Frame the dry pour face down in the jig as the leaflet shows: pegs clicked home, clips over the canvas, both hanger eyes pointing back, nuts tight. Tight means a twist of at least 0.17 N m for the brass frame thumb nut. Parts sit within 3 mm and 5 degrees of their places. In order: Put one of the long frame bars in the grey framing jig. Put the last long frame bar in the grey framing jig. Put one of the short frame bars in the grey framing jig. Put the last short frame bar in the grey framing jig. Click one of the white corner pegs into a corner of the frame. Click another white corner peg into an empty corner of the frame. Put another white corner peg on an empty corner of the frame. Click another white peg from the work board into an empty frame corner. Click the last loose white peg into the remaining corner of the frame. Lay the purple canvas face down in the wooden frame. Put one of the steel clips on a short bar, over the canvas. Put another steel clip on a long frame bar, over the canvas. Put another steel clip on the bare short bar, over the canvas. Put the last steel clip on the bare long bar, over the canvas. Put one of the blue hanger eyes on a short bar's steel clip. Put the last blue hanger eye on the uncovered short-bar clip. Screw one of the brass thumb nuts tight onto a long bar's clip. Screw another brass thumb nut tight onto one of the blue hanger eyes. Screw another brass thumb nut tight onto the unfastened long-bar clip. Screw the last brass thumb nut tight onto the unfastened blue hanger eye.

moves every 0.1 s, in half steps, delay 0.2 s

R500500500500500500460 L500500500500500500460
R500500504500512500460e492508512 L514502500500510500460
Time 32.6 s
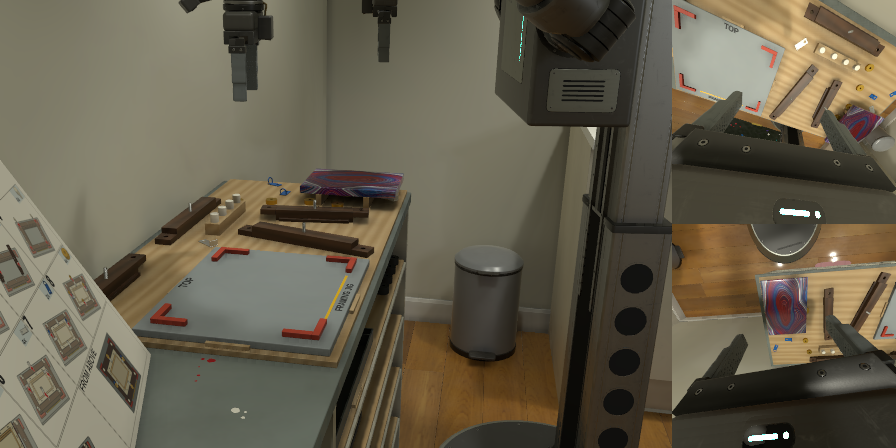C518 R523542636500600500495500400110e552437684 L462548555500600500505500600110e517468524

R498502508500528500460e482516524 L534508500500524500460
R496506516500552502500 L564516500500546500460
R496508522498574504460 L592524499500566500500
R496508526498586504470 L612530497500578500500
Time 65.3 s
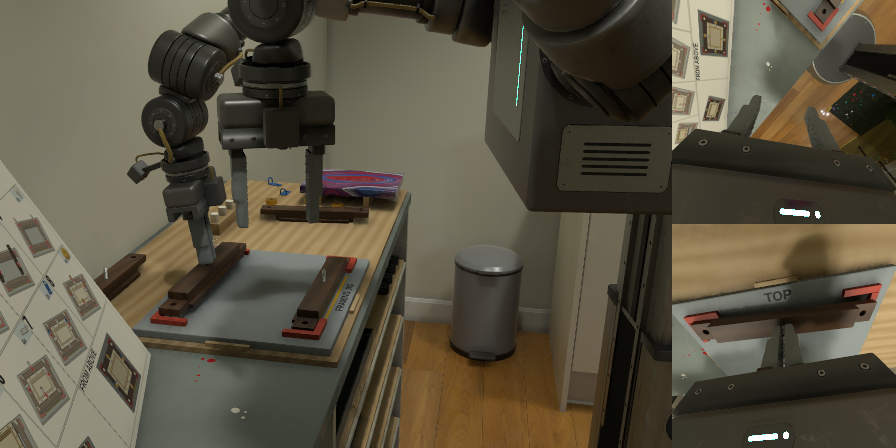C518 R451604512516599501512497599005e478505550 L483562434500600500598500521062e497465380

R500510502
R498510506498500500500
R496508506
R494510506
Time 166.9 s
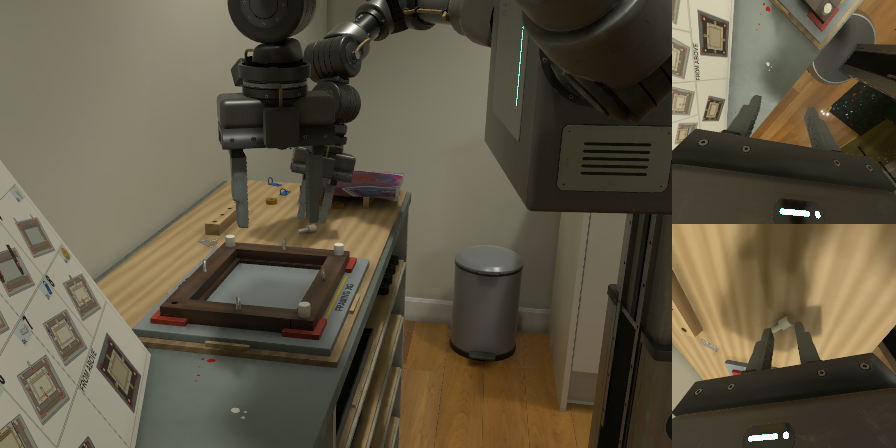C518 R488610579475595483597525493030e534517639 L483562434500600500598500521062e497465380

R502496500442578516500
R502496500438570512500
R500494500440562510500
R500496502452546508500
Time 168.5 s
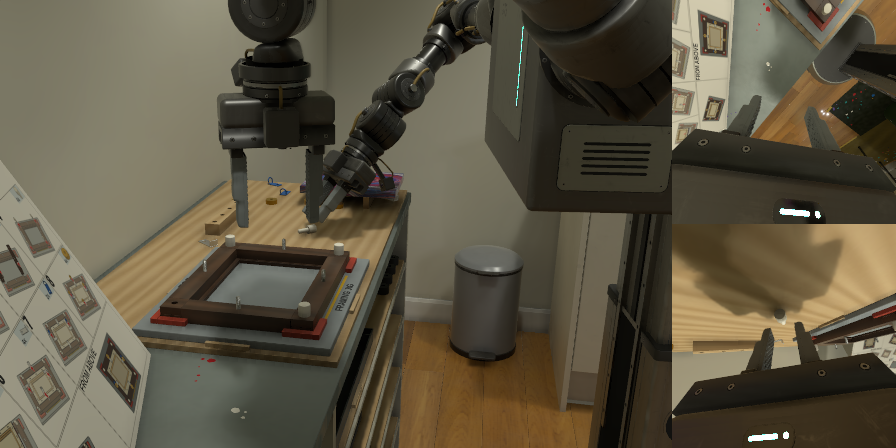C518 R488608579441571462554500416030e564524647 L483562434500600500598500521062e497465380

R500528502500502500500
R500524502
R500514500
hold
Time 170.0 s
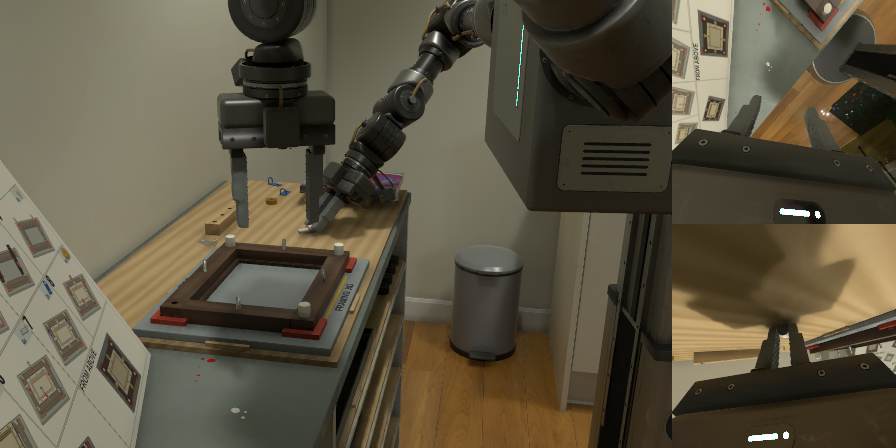C518 R488614580441571462554500416015e561527646 L483562434500600500598500521062e497465380

R482460462522478514500
R472458440534464520500
R459464416548450526500
R451476400558442532500e372514467
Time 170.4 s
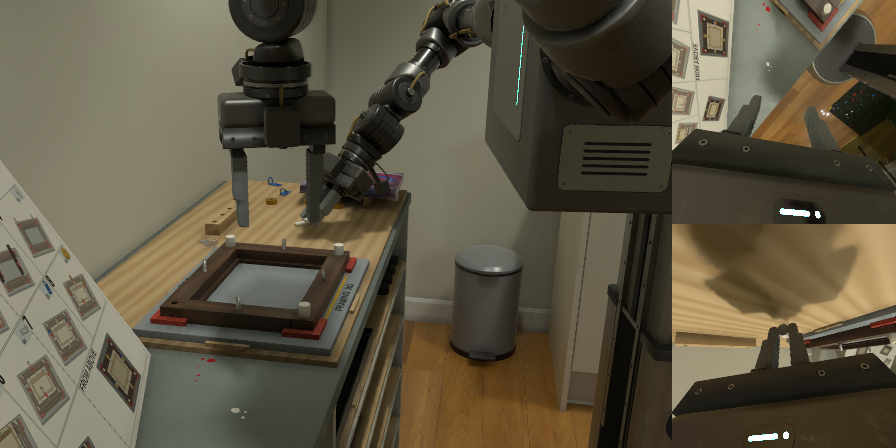C518 R486608574440571463562513423015e560526646 L483562434500600500598500521062e497465380

R447484388564436534500e350518451
R445486386566434534500e342514433
R447484384566432534500e339500411
R447484388566434532500e335476391
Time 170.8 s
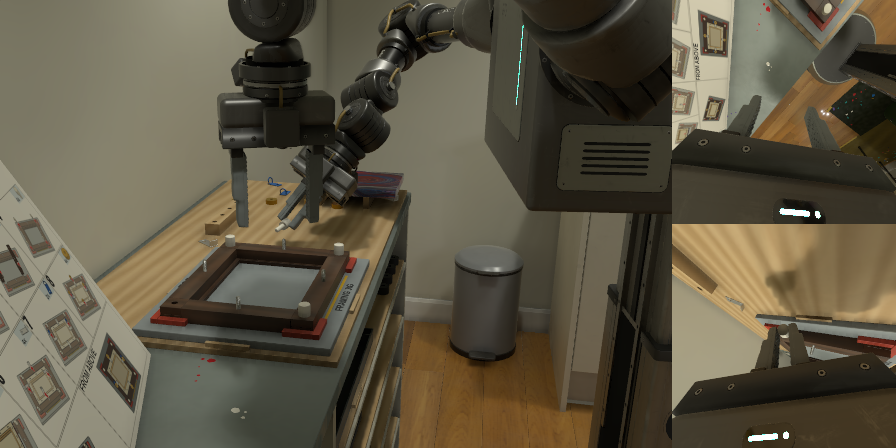C518 R476603554438571466579553468015e537529639 L483562434500600500598500521062e497465380

R447484386568432532500e337458365
R447486388570434532500e347444339
R447486388568434530500e367430325
R447484386570434528500e389430311
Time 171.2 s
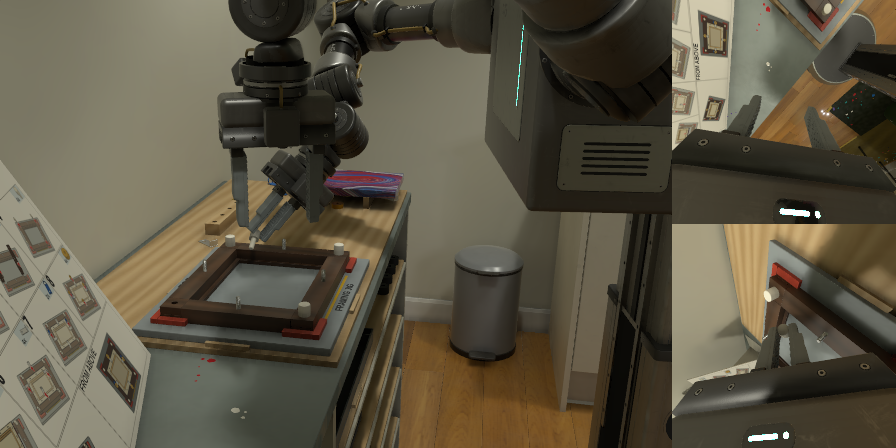C518 R464600527436571470558570542015e497523609 L483562434500600500598500521062e497465380

R447486388572434529500e423436313
R449484388570434526500e447442326
R449488390568436524500e469452340
R451490394566438524500e485462354
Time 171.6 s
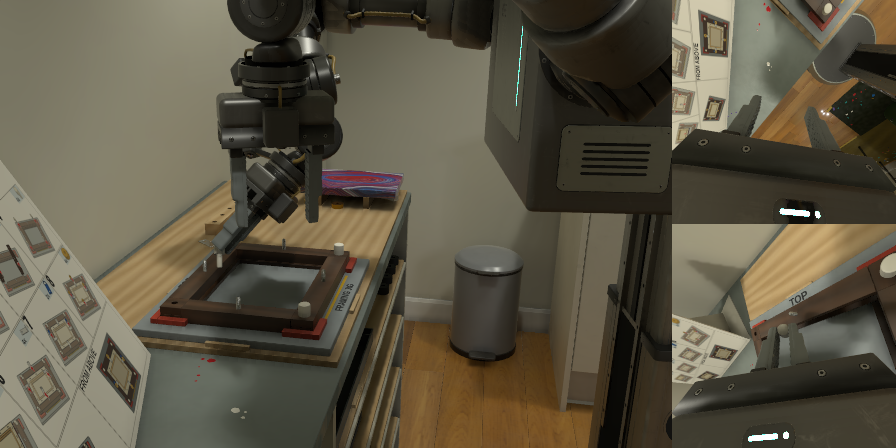C518 R454598507434571474519549585015e482513581 L483562434500600500598500521062e497465380

R461498412556448520500e497476384
R470504434542460514500e501488412
R484510464524478508500
R492512484510490504500
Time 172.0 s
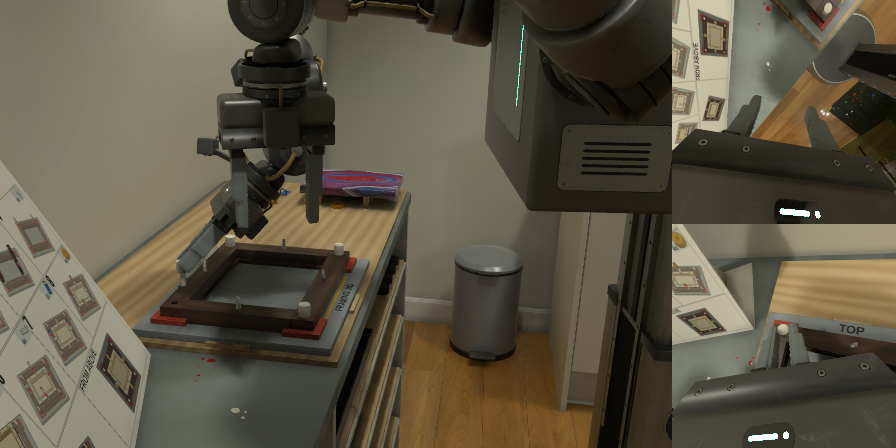C518 R445597485433571478474505596015e479505547 L483562434500600500598500521062e497465380

hold
R500504500
hold
hold
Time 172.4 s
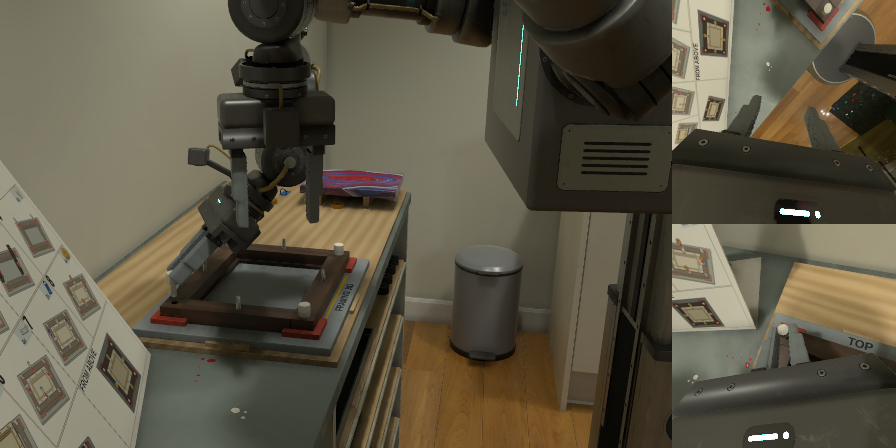C518 R444598483432571478469500595015e479506544 L483562434500600500598500521062e497465380

hold
hold
hold
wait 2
R500502500
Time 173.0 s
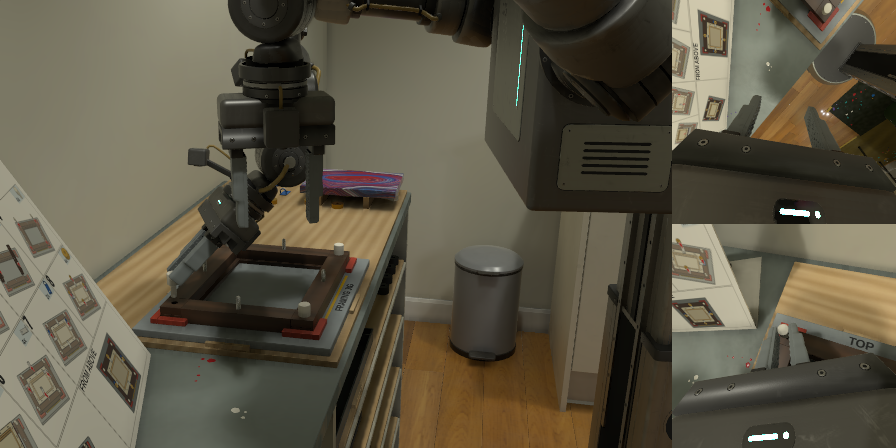C518 R444598483433571478470500595015e479506544 L483562434500600500598500521062e497465380

R500506502500500502500
R500512502
R500516500500500504500
R500516500
R500512500
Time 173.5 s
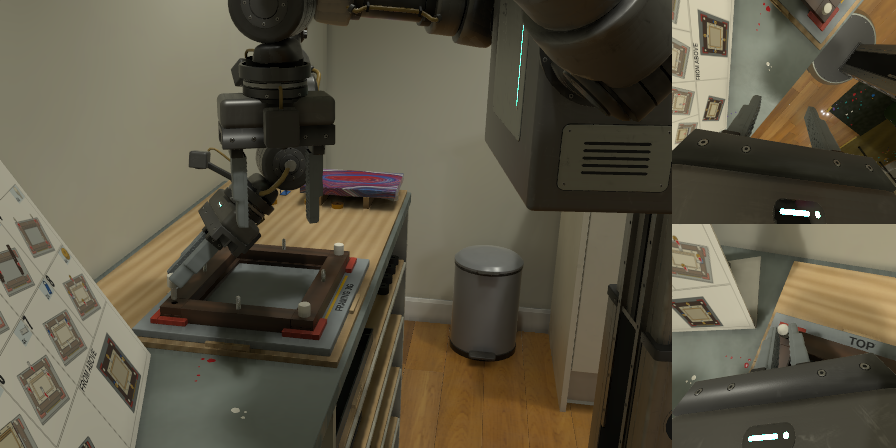C518 R444600483432570478469500595015e479507544 L483562434500600500598500521062e497465380

R502506500
hold
hold
R500506500
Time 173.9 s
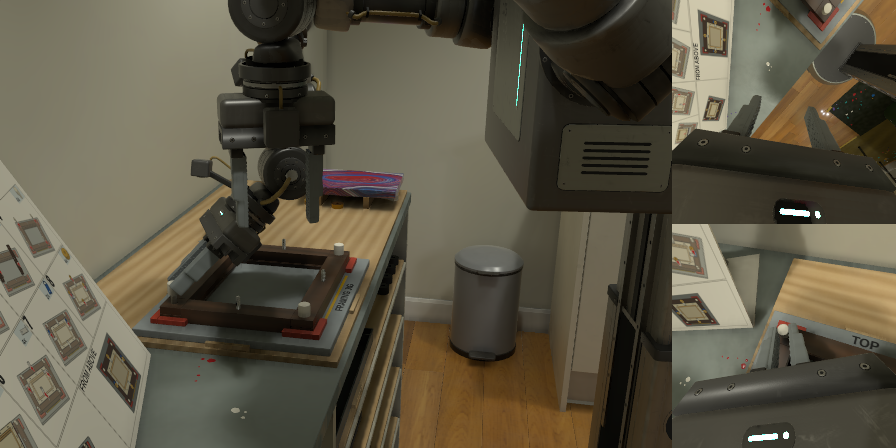C518 R444602483431569478470499595015e478509544 L483562434500600500598500521062e497465380

R500512500
R500518500
R498522500e498528510
R498520500500498498500e496532520
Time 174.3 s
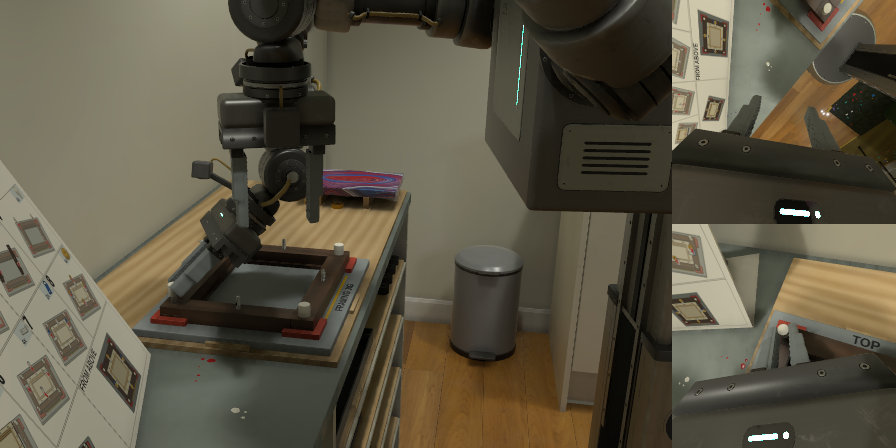C518 R444603483431569478470499595015e478511543 L483562434500600500598500521062e497465380

R498522500e500532520
R498520500
hold
hold
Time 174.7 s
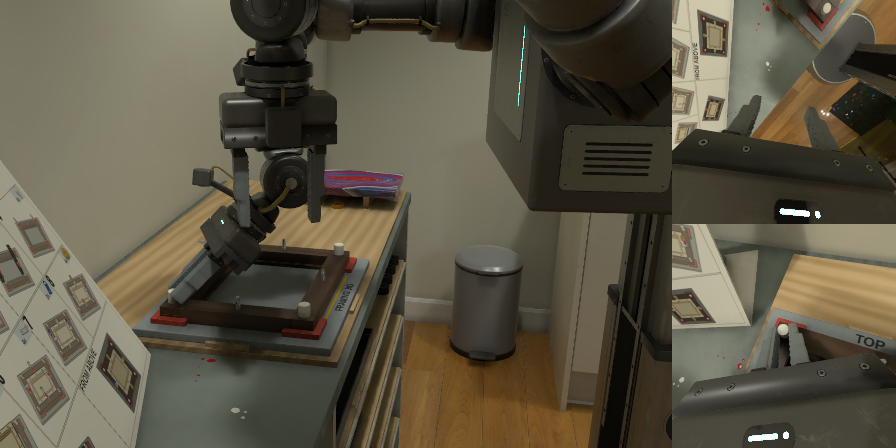C518 R443606483431568478469500595015e478516546 L483562434500600500598500521062e497465380

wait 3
R498508500
R500504500
R500498500
R502492500
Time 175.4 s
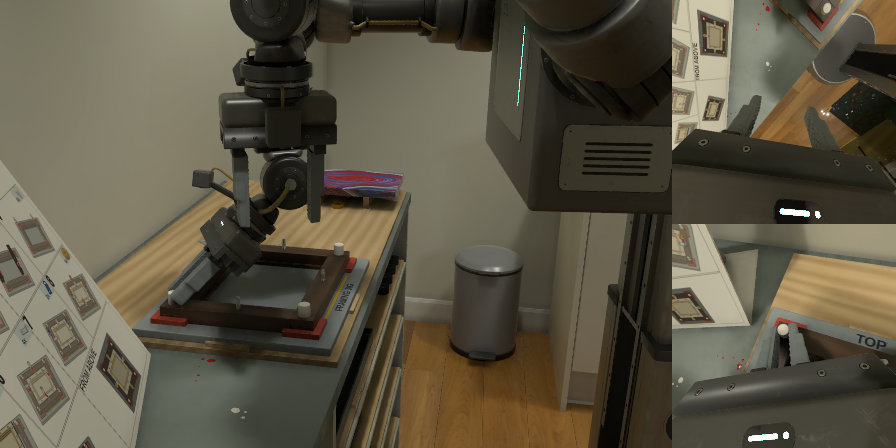C518 R443606483431569478469500595015e478516547 L483562434500600500598500521062e497465380

hold
hold
hold
hold
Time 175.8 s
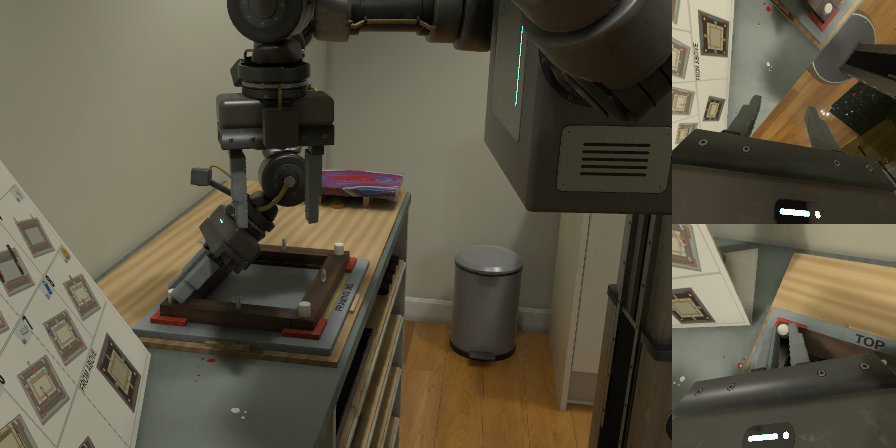C518 R444605483432569478469500595015e478515547 L483562434500600500598500521062e497465380

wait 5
R500500500
R500502500
R500504500500500500511
hold
R502502500
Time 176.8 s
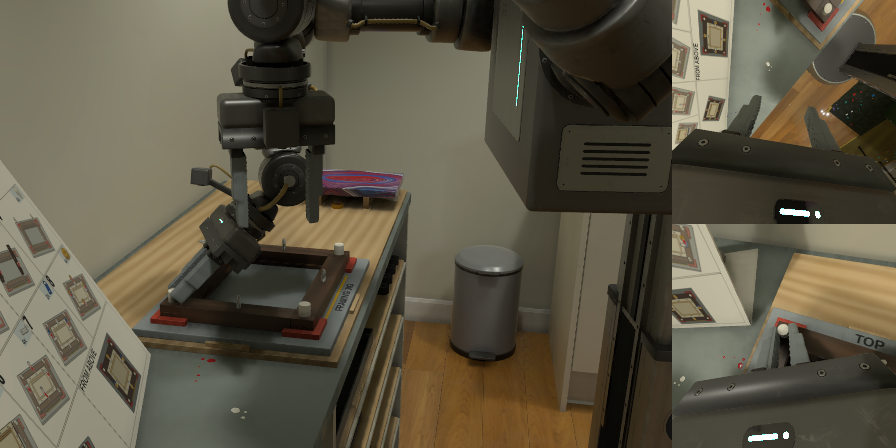C518 R444605483432569478469500595015e478515547 L483562434500600500598500521062e497465380

hold
hold
hold
hold
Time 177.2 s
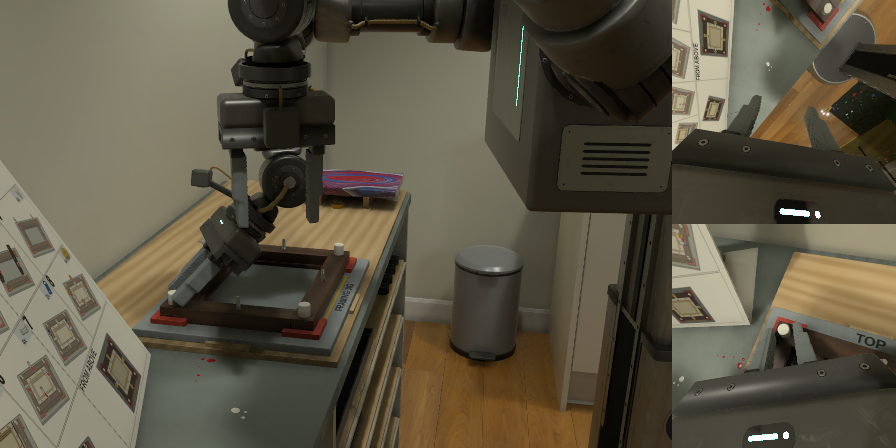C518 R444605483431569478469500595026e478515547 L483562434500600500598500521062e497465380

hold
R500500502
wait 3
R502482502498498500500
R506464506496496502500
R514448518484492500500
R524444528468490498500
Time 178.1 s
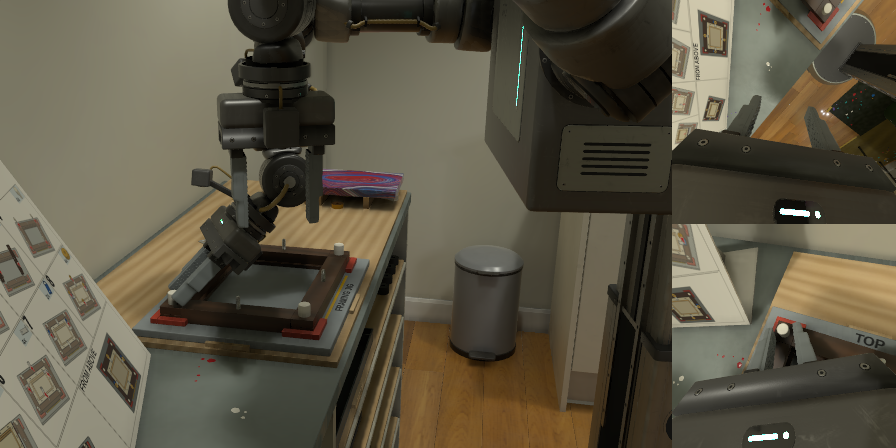C518 R444603484432569477468500595026e478513549 L483562434500600500598500521062e497465380

R536448540450490492500
R542452548436490488500
R546454556428490483500e574572713 Le500500498
R548450560422488479500e597576695
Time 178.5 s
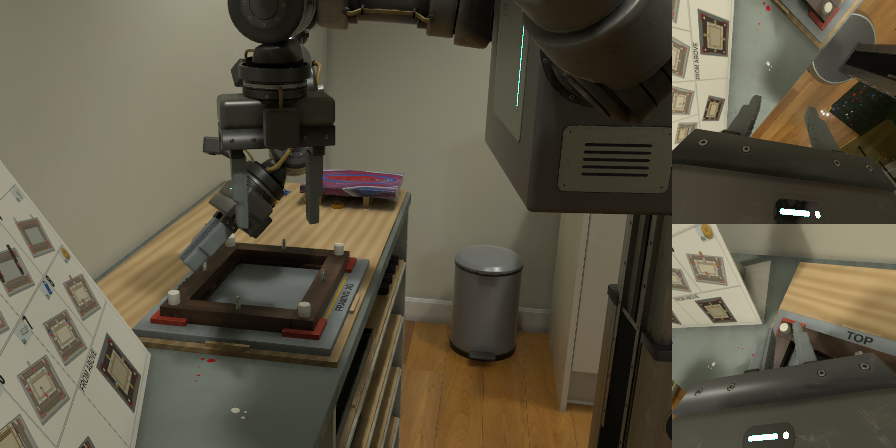C518 R448594488435565460463520591026e479510570 L483562434500600500598500521062e497465380

R550448560422484473500e607564665
R552448562426480469500e609552635
R554452566430480470500e603538609
R555456572436482470500e593528583
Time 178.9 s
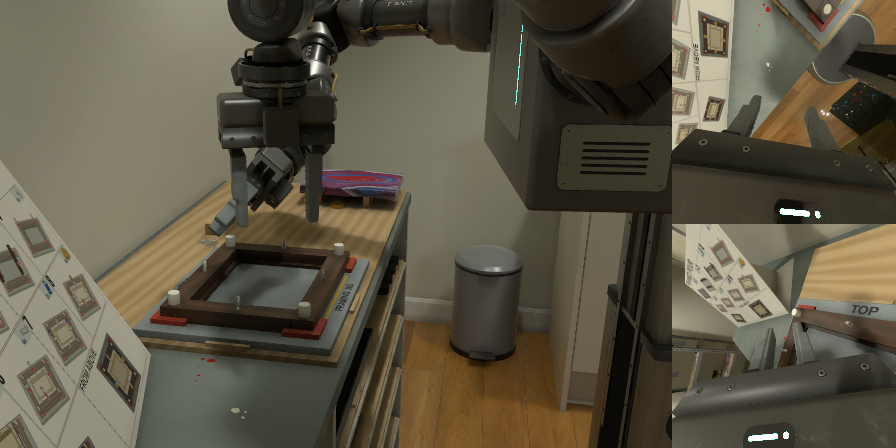C518 R458584500449545427465567566026e496523608 L483562434500600500598500521062e497465380

R553464584446492476500
R551474594456504484500
R551486606466520494500e630542569
R549494616474534502500e636532563
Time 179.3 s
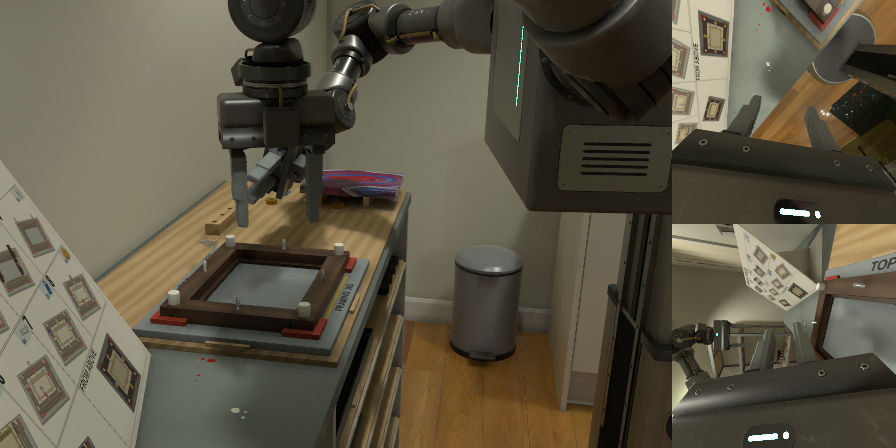C518 R470575518463515408479595524026e522531631 L482562434500600500598500521062e497465380

R549500628480544508500
R547502630484550510500
R547502632484552510500
R549504634484554510500
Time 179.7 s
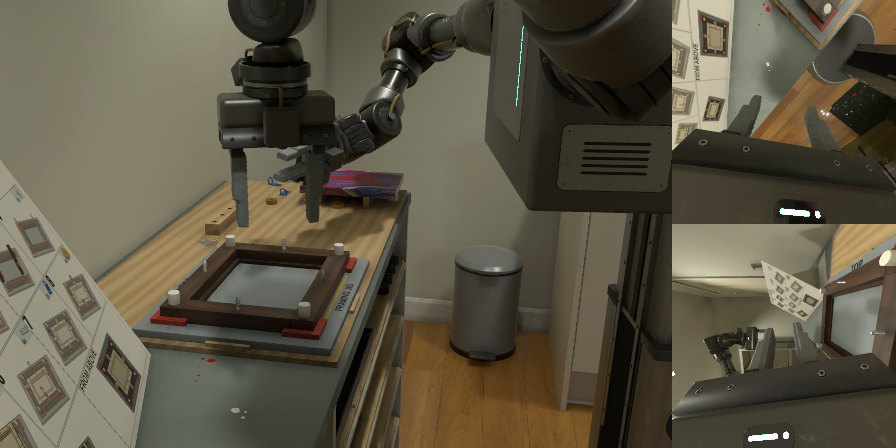C518 R479573542442499419481598512026e548536642 L483562434500600500598500521062e497465380

R551504636486554510500
R551504632486554510500
R541504604488544508500e540522498
R530508566492530504500
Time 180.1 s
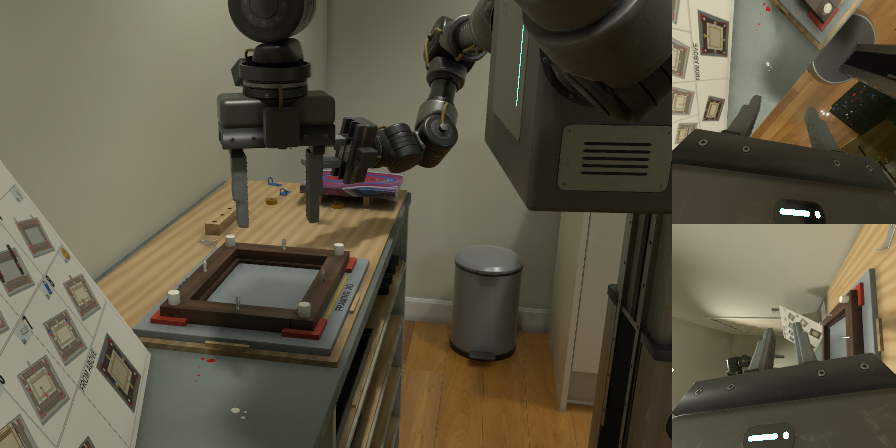C518 R488574566419489442479597509026e561536645 L483562434500600500598500521062e497465380

R522506542494520502500
R520504536496518502500
R520504534496518500500e514518494
R520506534496518500500e524516496
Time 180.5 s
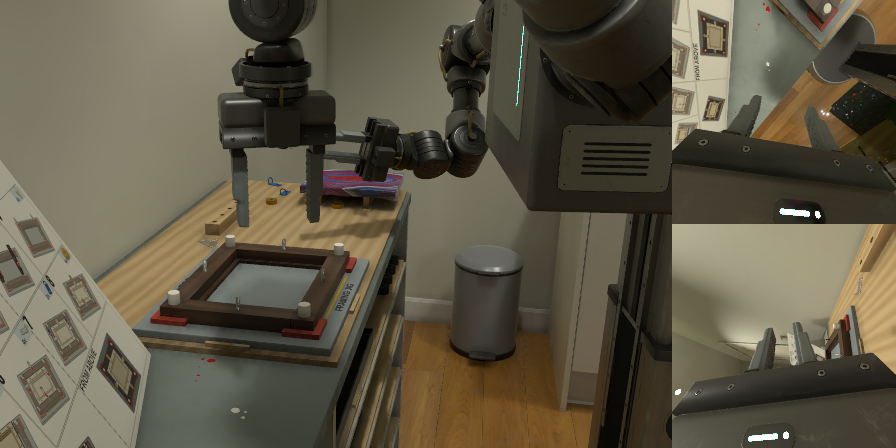C518 R495575583408483465478597508026e568540644 L483562434500600500598500521062e497465380

R520506534496518500500e536518494
R522506532496518500500e546518494
R524506530496518500500e552518492
R524508528496520498500e554516492
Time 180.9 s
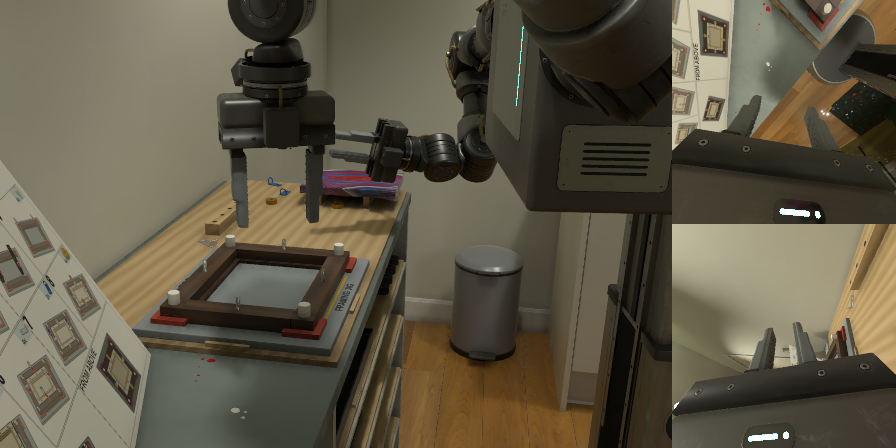C518 R498576589405482475479597509026e572542644 L483562434500600500598500521062e497465380

R524508528496520498500e552518488
R524508528496518498500e552518486
R524508530496518498500e552516486
R526508530496520498500e552516484
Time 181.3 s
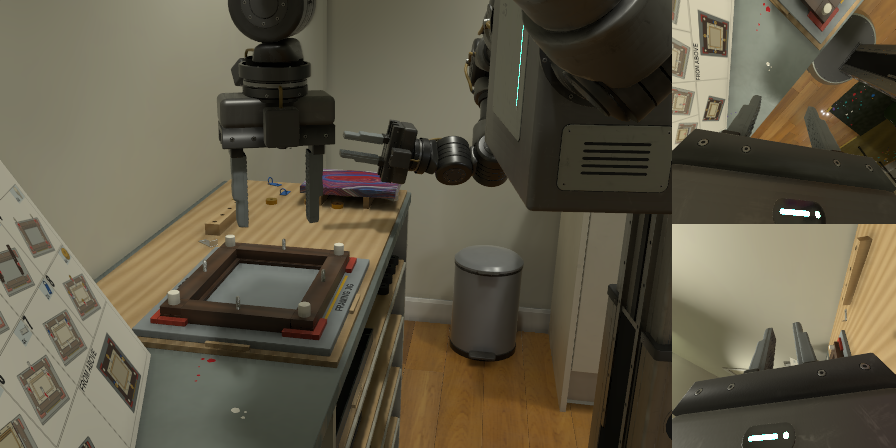C518 R503577595402483488482598508026e583545642 L483562434500600500598500521062e497465380

R542514540494530496500e574526473
R560520554492542494500e600534457
R576526567490550492500e618536441
R587530577490558490500e629538421
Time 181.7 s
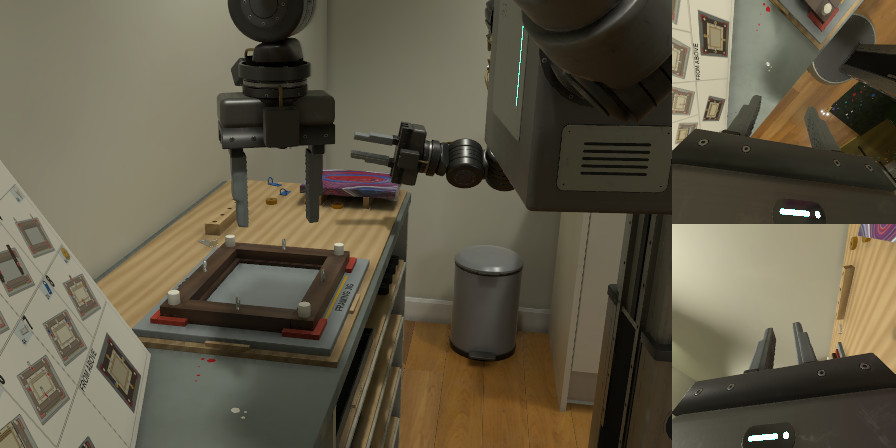C518 R508579602401484504485599508026e595549639 L483562434500600500598500521062e497465380

R597534583488564490500e631542403
R593532577488562490500e615540397
R582528565490554492500e595538397
R558522546492538494500e567530414
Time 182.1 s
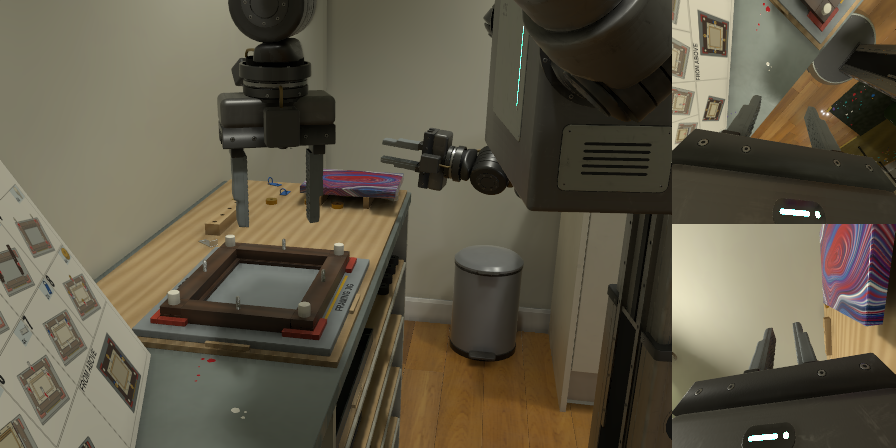C518 R526585618410493543494600505026e620556625 L483562434500600500598500521062e497465380

R536514528496524496500e542520440
R516506514498512498500e520510468
Re506506488
R500502500
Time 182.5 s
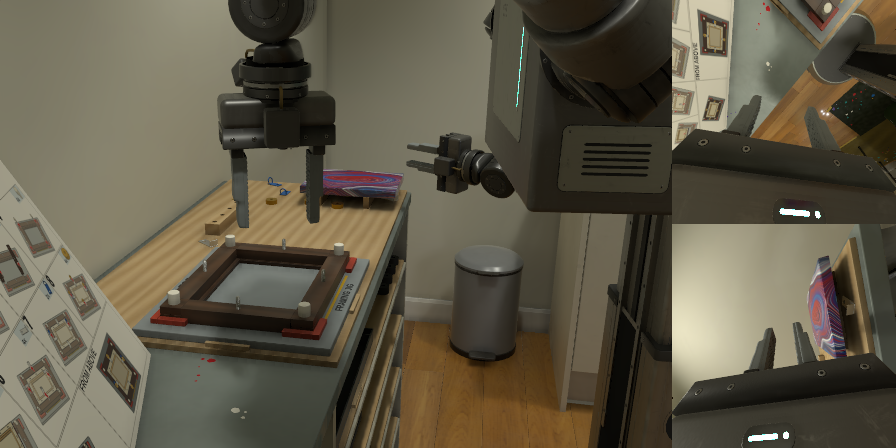C518 R538590628426499567500600501026e635561608 L483562434500600500598500521062e497465380

hold
hold
hold
R494500488500494500500
R490502476500486500500e510490496
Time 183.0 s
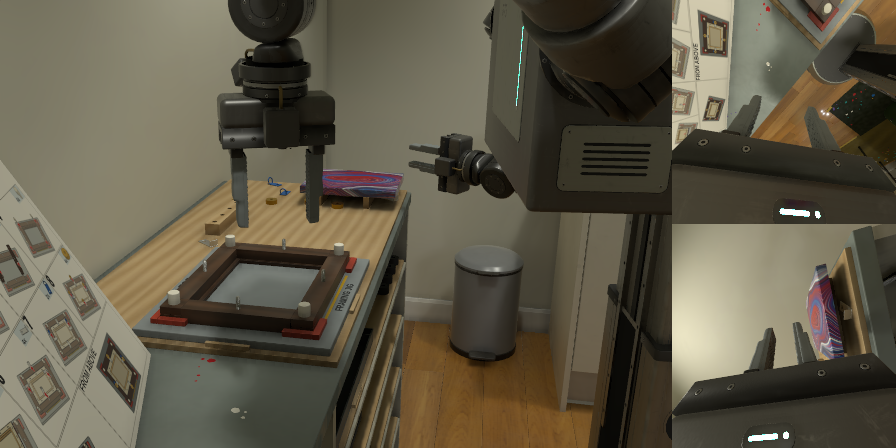C518 R539590629427500568500600500026e636562606 L483562434500600500598500521062e497465380

R488512466500482500500e516490488
R488526466500482500500e510498490
R490542476500486500500
R494556490500492500500
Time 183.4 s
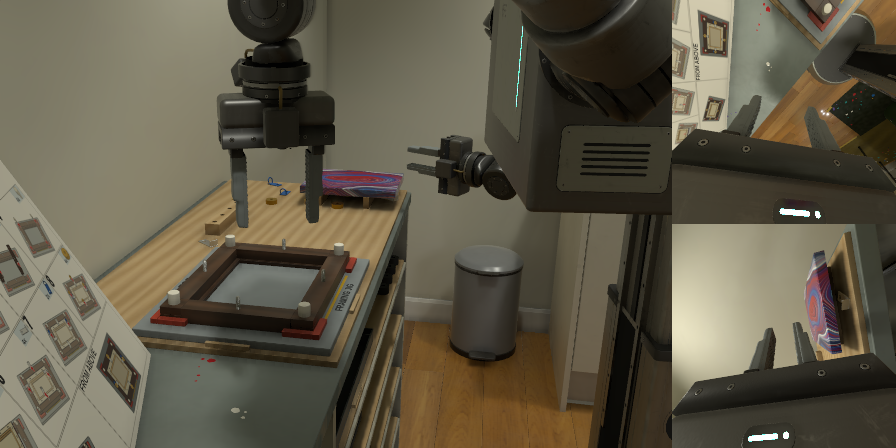C518 R537592624421500561500600500026e638561605 L483562434500600500598500521062e497465380

R494560500
R492558504
R486540512
R476524518
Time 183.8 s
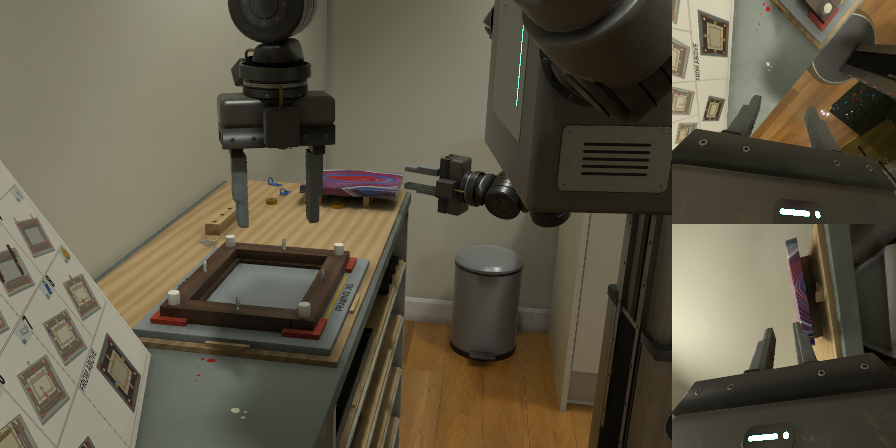C518 R536603622418500557500600500026e636567602 L483562434500600500598500521062e497465380

R468510524
R464504526
R470500522
R478500516
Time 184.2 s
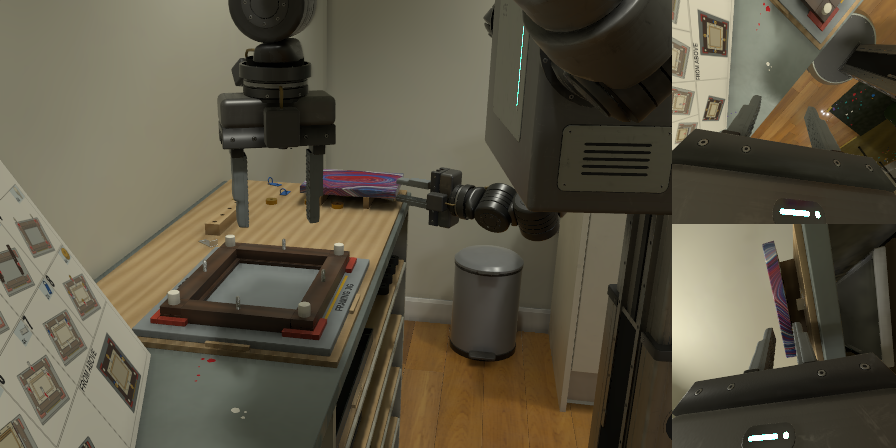C518 R531607625418500557500600500026e633570603 L483562434500600500598500521062e497465380

hold
R498498502
R500498500
R500500500500500500475
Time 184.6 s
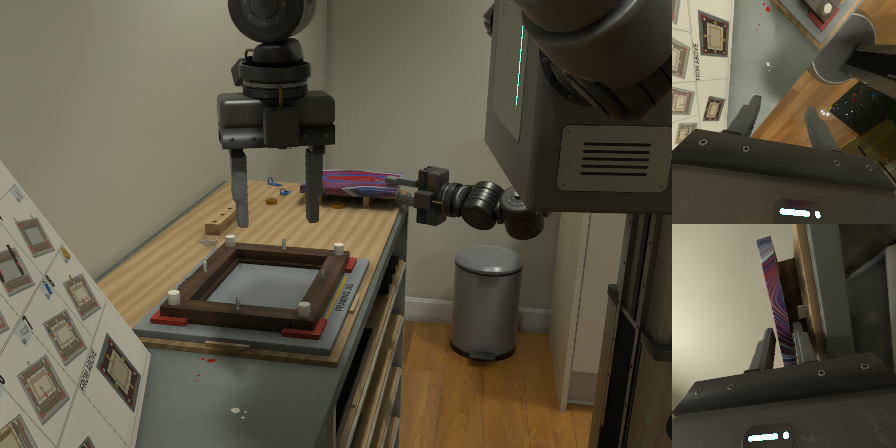C518 R527607628418500557500600500026e629571605 L483562434500600500598500521062e497465380

R500500500
hold
hold
hold
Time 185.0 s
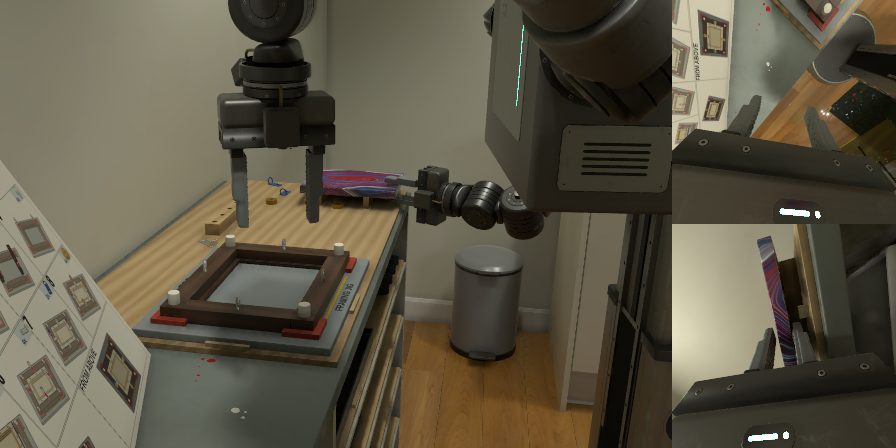C518 R526607628418500557500600500016e629571606 L483562434500600500598500521062e497465380

hold
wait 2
R500484500
R498466498498500502500
R488446494488496508500
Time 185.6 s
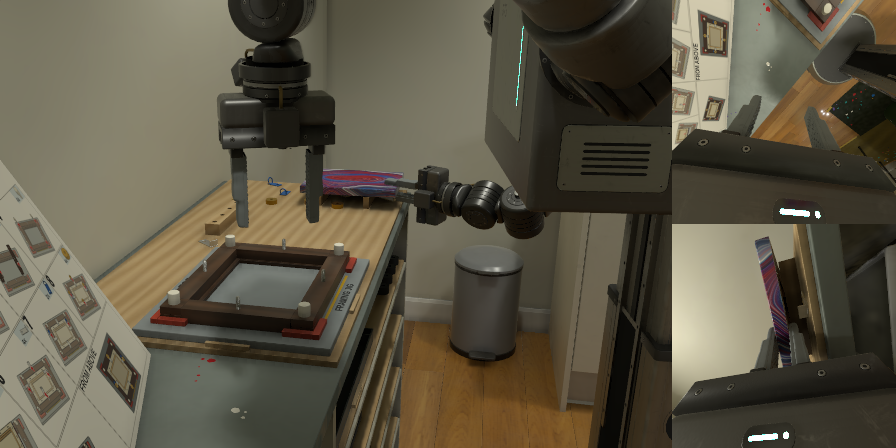C518 R526607628418500557500600500016e629571606 L483562434500600500598500521062e497465380

R476432486478490518500e494464538
R462428476462484528500
R450432468446478536500
R446442456432472540500
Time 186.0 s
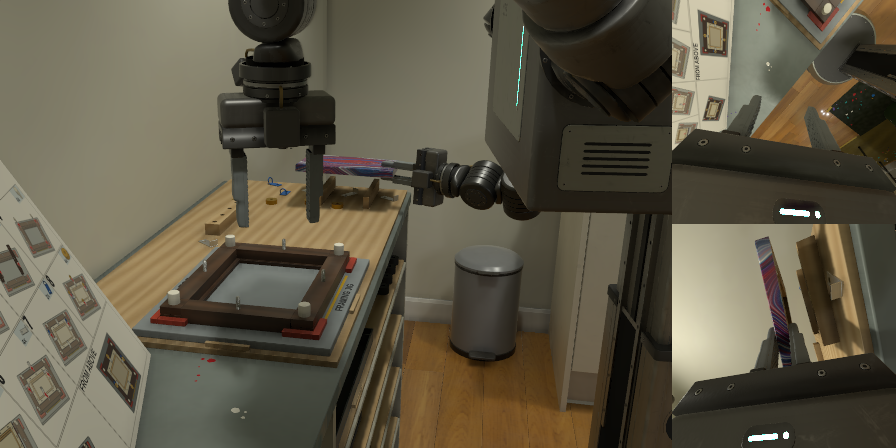C518 R523596626416501554493599488016e630566610 L483562434500600500598500521062e497465380

R448454446424468539500
R456466440422466533500e464458556
R464476434420462527500e460454554
R473486428420460521500
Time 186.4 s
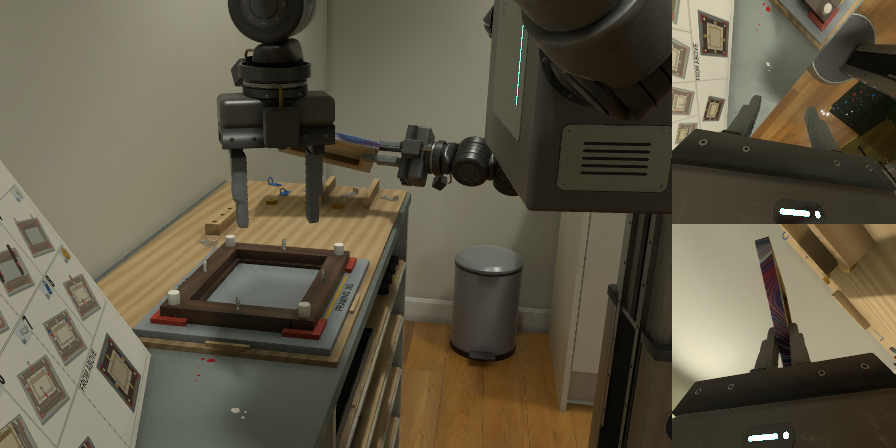C518 R513585617407500536477576440016e625558620 L483562434500600500598500521062e497465380

R479492426418458515500
R483496424420458509500
R483496422418458503500
R485496422418460497500
